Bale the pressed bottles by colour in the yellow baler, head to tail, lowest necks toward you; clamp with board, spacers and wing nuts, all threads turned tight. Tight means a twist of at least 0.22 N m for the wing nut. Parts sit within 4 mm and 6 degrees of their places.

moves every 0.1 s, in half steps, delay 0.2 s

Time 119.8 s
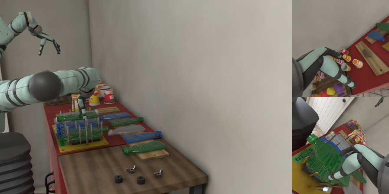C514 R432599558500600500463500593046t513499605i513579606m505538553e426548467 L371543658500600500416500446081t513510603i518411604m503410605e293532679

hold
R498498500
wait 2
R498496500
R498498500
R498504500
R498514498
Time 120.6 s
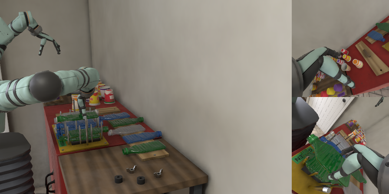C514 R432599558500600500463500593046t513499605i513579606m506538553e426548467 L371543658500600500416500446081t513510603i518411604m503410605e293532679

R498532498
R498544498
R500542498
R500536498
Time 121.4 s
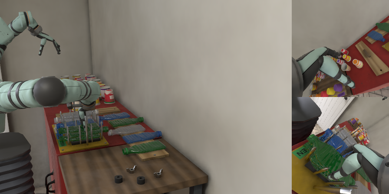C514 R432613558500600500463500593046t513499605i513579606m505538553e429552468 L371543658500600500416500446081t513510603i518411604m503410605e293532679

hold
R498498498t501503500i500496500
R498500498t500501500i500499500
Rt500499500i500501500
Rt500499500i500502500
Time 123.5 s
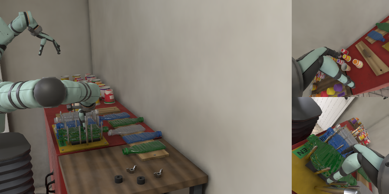C514 R432613558500600500463500593057t513492604i513586604m505536562e428552468 L371543658500600500416500446081t513510603i518411604m503410605e293532679

R496446500
R502424500
R518410499
R540410498e501480510
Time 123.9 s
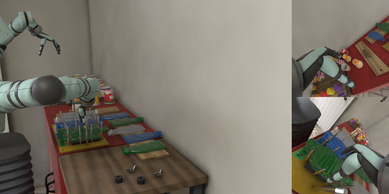C514 R432604558501600500463500593056t513492604i513586604m505536562e427549467 L371543658500600500416500446081t513510603i518411604m503410605e293532679

R576440496e513490521
R609476492
R623496491
R623504491
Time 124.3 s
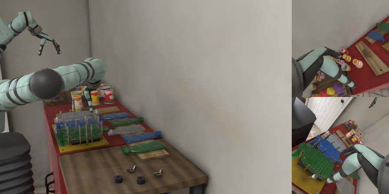C514 R445589557500600500463500593056t513492604i513586604m505536562e429547470 L371543658500600500416500446081t513510603i518411604m503410605e293532679

R623508491
R621512491
R609536492
R591562493
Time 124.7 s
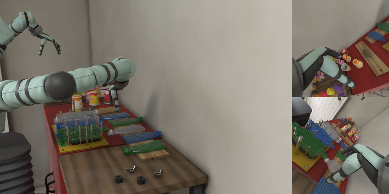C514 R476591555499600501463499593056t513492604i513586604m505536562e437551482 L371543658500600500416500446081t513510603i518411604m503410605e293532679

R558576493
R528576496
R508558496
R500534498
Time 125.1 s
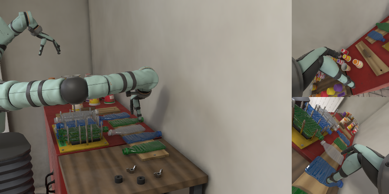C514 R490606554499600500463499593056t513492604i513586604m505536562e442559492 L372543658500600500416500446081t513510603i518411604m503410605e293532679

R496516500
hold
hold
hold
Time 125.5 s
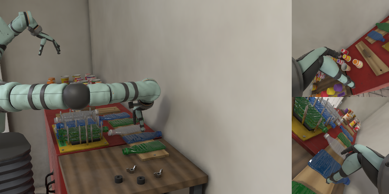C514 R490611554500600500463500593056t513492604i513586604m505536562e442561492 L371543658500600500416500446081t513510603i518411604m503410605e293532679

hold
R498496498
hold
hold
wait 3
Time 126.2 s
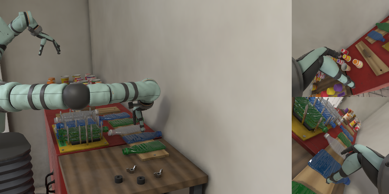C514 R490611554500600500463500593056t513492604i513586604m505536562e442561492 L371543658500600500416500446081t513510603i518411604m503410605e293532679

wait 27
R498506500t500499500i500501500
R498520500t500498500i500502500
R496536500500498500500
R496544500
R498538500
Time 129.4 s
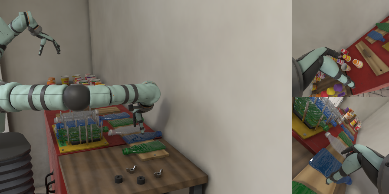C514 R490617554500600500463500593060t513490604i513588604m505536562e442564492 L371543658500600500416500446081t513510603i518411604m503410605e293532679

R498524500
R496510500
hold
hold
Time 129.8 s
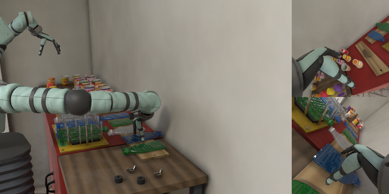C514 R490622554500600500463500593059t513490604i513588604m505536562e443567493 L371543658500600500416500446081t513510603i518411604m503410605e293532679

hold
Rt500503501i500497501
Rt500506501i500495501
hold
Rt500505500i500495500
Rt500504500i500495500
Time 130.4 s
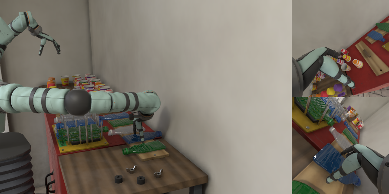C514 R490622554500600500463500593052t513495605i513583605m505536562e443567493 L371543658500600500416500446081t513510603i518411604m503410605e293532679

Rt500504500i500495500
Rt500503501i500497501
Rt500507501i500494501m500500498
R498494500t500509501i500492501m500500497
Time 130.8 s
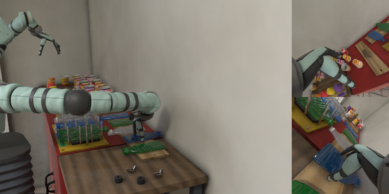C514 R490622554500600500463500593048t513498605i513581605m505536562e443567493 L371543658500600500416500446081t513510603i518411604m503410605e293532679

R498484500
R496470500i500492501m500500497
R496446498i500492501m500500497
R496422498
